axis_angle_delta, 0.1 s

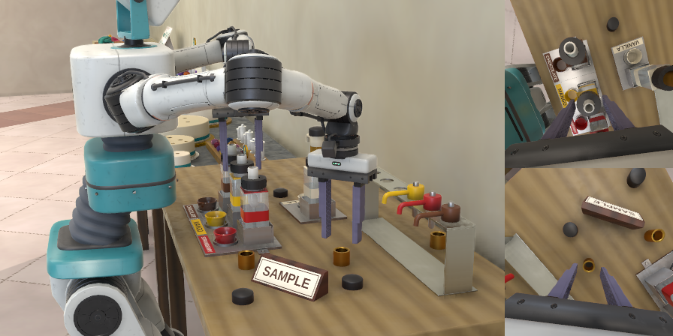R 437 -305 884, 0 0 -100, -70 71 0, 56. L 300 -10 969, 0 0 -100, 99 -15 0, 66. Base. Camera -25 -1520 1364, 22 94 -25, 97 -23 -3

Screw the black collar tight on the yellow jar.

right position: 0.0 0.0 0.0
left position: 0.0 0.0 0.0; rotation: 0.00 0.00 1.00 26.5
base: 0.0 0.0 0.0
